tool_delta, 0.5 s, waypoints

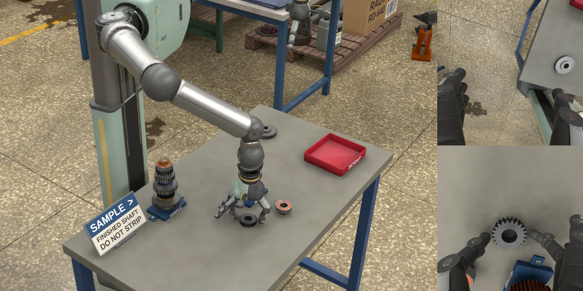R 91 1208 1406, 0 100 1, -96 -1 27, 60, tips 0 -40 145, 23 91 138, 0 38 147, -23 91 139. L 300 943 2131, 0 100 0, -43 0 -91, 126, tips 0 76 145, 23 -74 147, 0 -74 147, -23 -74 147. Base. Camera 2048, 0 56 83, 100 0 0

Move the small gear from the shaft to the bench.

R497500480500500500518t500490500i500511491m500510500r500511491 L500500501500500500500 B499500500
